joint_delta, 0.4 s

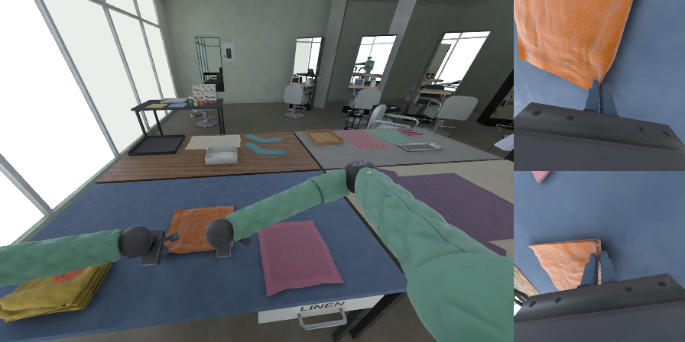R joints 79 23 -107 123 -135 85 18, 586 65 832, 42 0 -91, -91 1 -42, 7. L joints 77 69 -106 134 40 -65 -13, 587 308 831, 42 -1 -91, -91 0 -42, 4. Torso joints 696. Base. Head -7 33. Camera 151 -7 1475, 83 -10 -55, -12 -99 0

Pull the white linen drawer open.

R500500499503496506507519 L499503500503495498501521 B500500500
